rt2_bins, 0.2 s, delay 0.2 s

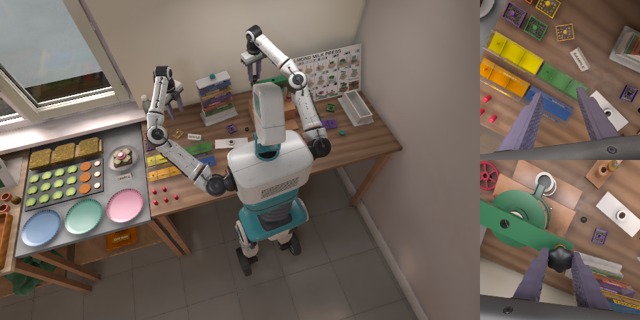R 580 -156 344, 0 0 -100, -20 98 0, 35. L 538 293 308, 0 0 -100, 56 -83 0, 53. Base. Camera -533 294 1391, 52 -15 -84, -36 -93 -5

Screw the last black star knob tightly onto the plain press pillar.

0 128 128 124 128 128 128 196 128 128 128 128 128 128 150 128 128 128
